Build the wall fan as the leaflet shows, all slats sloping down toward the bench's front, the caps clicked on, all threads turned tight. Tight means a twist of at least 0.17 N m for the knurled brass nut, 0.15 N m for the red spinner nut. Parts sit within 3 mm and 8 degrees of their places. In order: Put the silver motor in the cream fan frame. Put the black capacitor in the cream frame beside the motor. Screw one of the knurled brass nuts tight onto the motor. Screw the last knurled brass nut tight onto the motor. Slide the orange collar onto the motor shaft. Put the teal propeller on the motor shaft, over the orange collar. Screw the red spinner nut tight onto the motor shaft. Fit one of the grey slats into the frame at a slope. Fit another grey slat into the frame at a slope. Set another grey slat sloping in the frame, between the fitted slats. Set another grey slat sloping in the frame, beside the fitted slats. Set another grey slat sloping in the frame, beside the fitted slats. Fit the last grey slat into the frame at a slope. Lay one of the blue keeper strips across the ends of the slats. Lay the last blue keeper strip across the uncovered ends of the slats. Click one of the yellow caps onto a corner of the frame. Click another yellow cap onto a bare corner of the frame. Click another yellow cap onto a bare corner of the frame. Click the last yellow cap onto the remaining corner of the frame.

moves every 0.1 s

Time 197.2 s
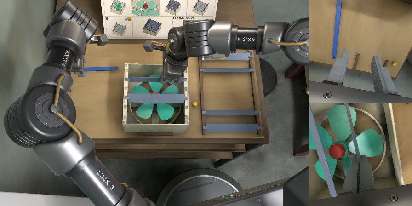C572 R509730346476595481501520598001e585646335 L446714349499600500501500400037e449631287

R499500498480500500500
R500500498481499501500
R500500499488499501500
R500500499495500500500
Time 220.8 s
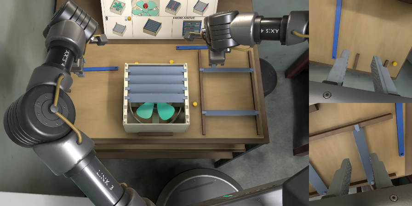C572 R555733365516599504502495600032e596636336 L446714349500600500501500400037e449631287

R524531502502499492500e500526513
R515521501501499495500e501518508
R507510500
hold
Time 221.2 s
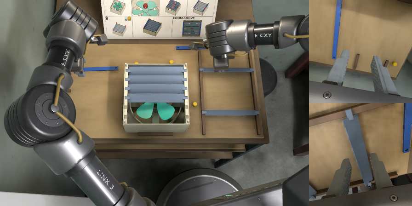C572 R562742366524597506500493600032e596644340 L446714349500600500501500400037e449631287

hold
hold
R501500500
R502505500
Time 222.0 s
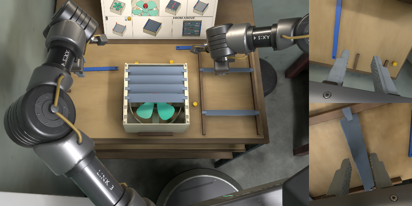C572 R564750366524597506500494600032e597648342 L446714349500600500501500400037e449631287

R505518501
R503512501
hold
hold
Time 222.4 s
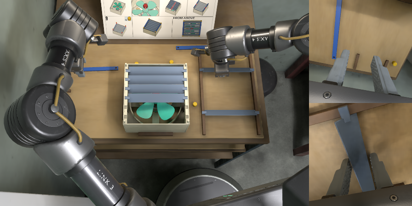C572 R565754366524597506500493600032e597652343 L446714349500600500501500400037e449631287

hold
R500500500501500499468
hold
R500500500500500500500
hold
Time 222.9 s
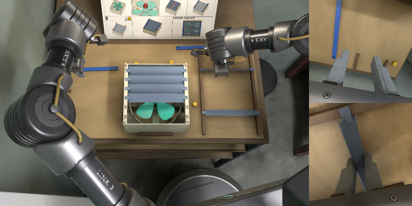C572 R565754366525597507500493600008e597652343 L446714349500600500501500400037e449631287

hold
hold
hold
R500500499
hold
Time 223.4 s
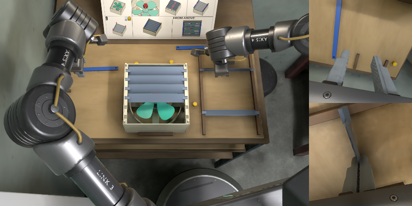C572 R565754366524597507500493600001e597652343 L446714349500600500501500400037e449631287

hold
R500489500
R500476500501504501500
R499460500504519505500
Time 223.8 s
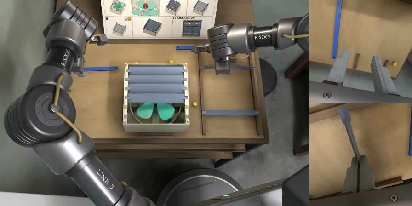C572 R565748366524597507505492600001e598649343 L446714349500600500501500400037e449631287

R499450499506535508500
R498445498507546510500
R495447496506551510500e522469493
R487456489505553511500e515472491
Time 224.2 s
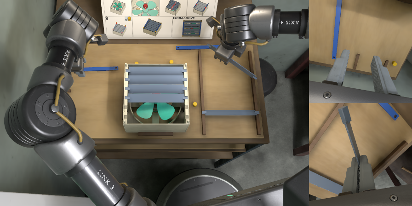C572 R564726365513599504565488575001e608638341 L446714349499600500501500400037e449631287

R479466482504554511500e509477491
R470480474502555510500e503492496
R464488470500555510500e496498498
R461495466498556510500e492504500
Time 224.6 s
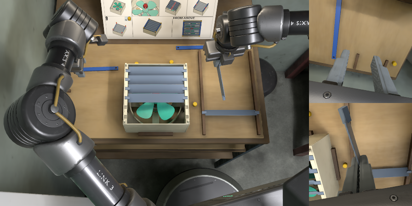C572 R551718354500600502600500508001e610632339 L446714349500600500501500400037e449631287

R460497465497555509500e490507501
R459498463494555509500e487514504
R458497463493555509500e485516504
R458497463491556508500e483518503
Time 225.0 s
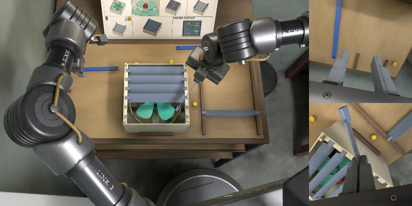C572 R536717341489599499582508443001e605636340 L446714349500600500501500400037e449631287

R459497464490554508500e481512499
R459497464488554508500e480508496
R462498466487550507500e480509496
R471502474489537505500
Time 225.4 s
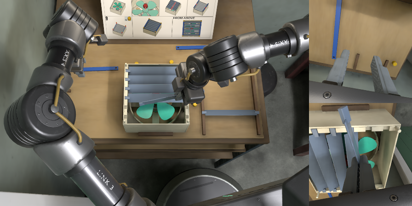C572 R520716327477597496521501402001e596641339 L446714349500600500501500400037e449631287

R482505483493523504500
R492505493497511502500
hold
hold
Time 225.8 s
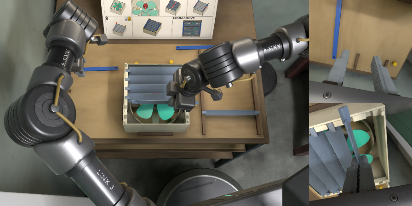C572 R515718322473596495499495400001e593644339 L446714349500600500501500400037e449631287

hold
hold
R490505501
R481510501500499500500
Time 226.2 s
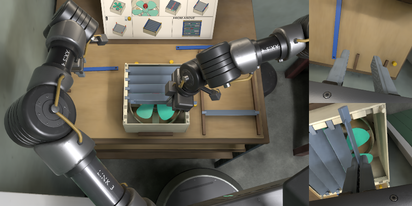C572 R513719322473596495499495400001e592645338 L446714349499600500501500400037e449631287

R482514500
R488515500
R495515500
R500514500
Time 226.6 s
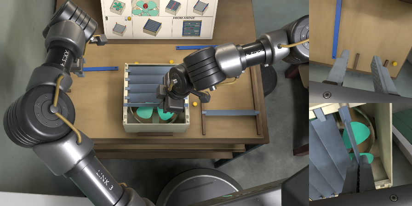C572 R508725322473596495500495400001e586649337 L446714349500600500501500400037e449631287

R501512500
R501511500
R500507500499500500500
R501503500497500500500
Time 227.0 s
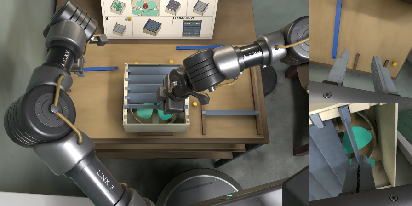C572 R508729322473596494500494400001e586652338 L446714349500600500501500400037e449631287

R502503499495500499500
R502504498493499498500
R501504498488500498500
R500502498482500499500
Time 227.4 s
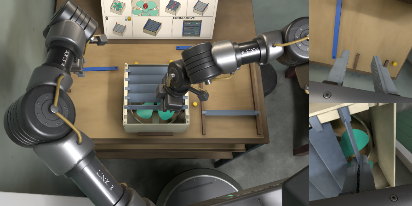C572 R508730322475595481500481402001e586655339 L446714349500600500501500400037e449631287

R500501498479500500500
R500500499481500500500
R500500499488500500500
R500500500495500500500
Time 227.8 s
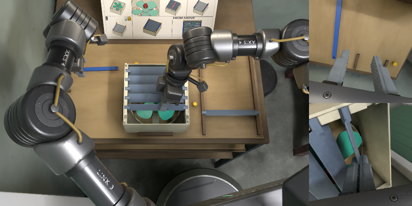C572 R508730322475589461500460408001e588662342 L446714349500600500501500400037e449631287

hold
hold
hold
R500500500500500500511
hold
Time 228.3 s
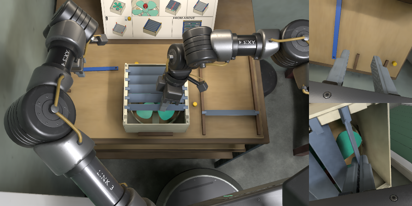C572 R508730322475588460500459409002e588662342 L446714349500600500501500400037e449631287

hold
hold
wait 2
R501491506
R501483511
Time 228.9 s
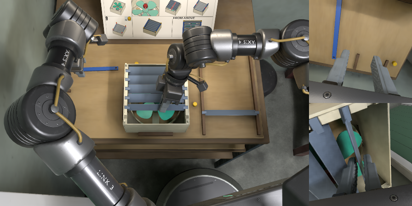C572 R508729322475588460500459409012e588661341 L446714349500600500501500400037e449631287

R500488512506500500500e500481496
R500499510514500500500e500483496
R500501507519500500500
R501496506519500500500
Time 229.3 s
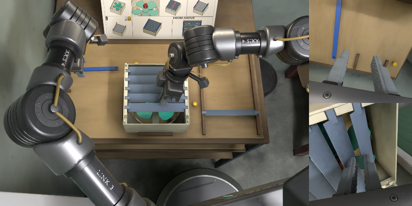C572 R509727327475593474500474404012e588654340 L446714349500600500501500400037e449631287

R504488503513500499500
R510484500506500497520
R526489498504501492500
R543497497505500488500e512478497
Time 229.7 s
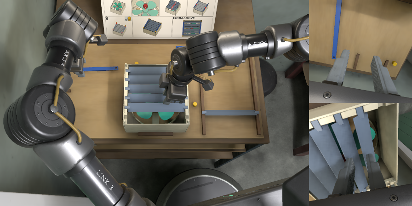C572 R513722327480597487499487401027e589647338 L446714349500600500501500400037e449631287

R553502497506500486500e515474496
R557504497506500485500e513471493
R557508496506500484500e510474492
R555512496506500484500e507482494
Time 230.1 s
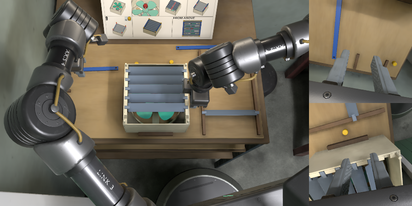C572 R535724326500600496497496400032e595636336 L446714349500600500501500400037e449631287

R552519497506499485500e502487494
R548525497505499487500e499495497
R542532497504499489500e496507502
R535534497503499491500e494516506
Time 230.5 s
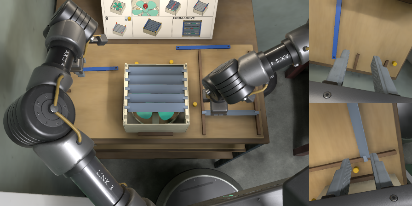C572 R555733325517598504499504400032e595635335 L446714349500600500501500400037e449631287

R525529498502499493500
R515519499501499496500
R507510499
hold
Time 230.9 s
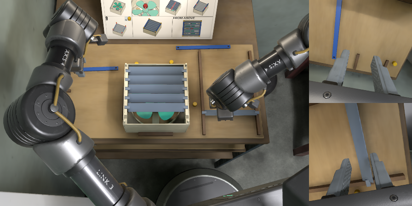C572 R562742324524597506500506400032e593640337 L446714349500600500501500400037e449631287

hold
hold
R502508500
R504516501
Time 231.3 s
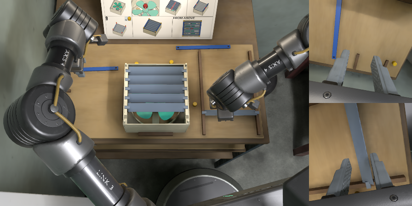C572 R563744324524597506500507400032e593641338 L446714349500600500501500400037e449631287

R506521501
R505521501501500500500
R505519500
R504515500
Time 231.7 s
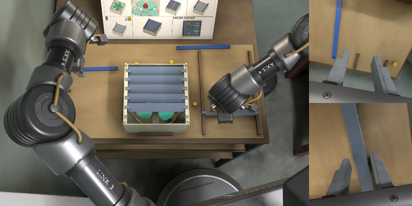C572 R565752325524597507500507400032e592647340 L446714349500600500501500400037e449631287

R503508501
R501503500
R500500500
R500500499500500500468
hold
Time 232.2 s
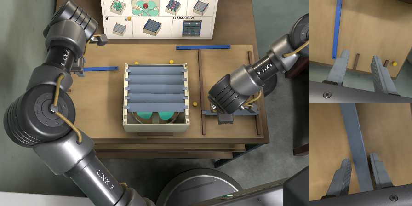C572 R565754325524597507500507400032e592649341 L446714349500600500501500400037e449631287

hold
hold
R500500500
hold
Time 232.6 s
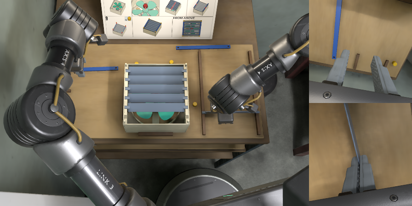C572 R565754325524597507500507400001e592649341 L446714349500600500501500400037e449631287

hold
hold
R500489500
R498476499499498500500
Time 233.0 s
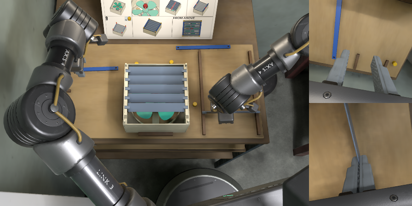C572 R565751325524597507500507400001e593648340 L446714350500600500501500400037e449631287

R491461498496486501500e508466489
R482452496493472503500e509459485
R474450494490459504500e508460483
R469452494489450505500e507464482
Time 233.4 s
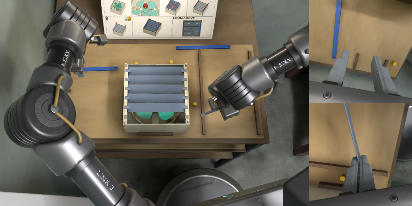C572 R557732323517598505542498409001e596634335 L446714349499600500501500400037e449631287

R467457494490446506500e505469482
R467462494491444507500e504474484
R468471493493444507500e502481487
R469480493495444508500e499487489
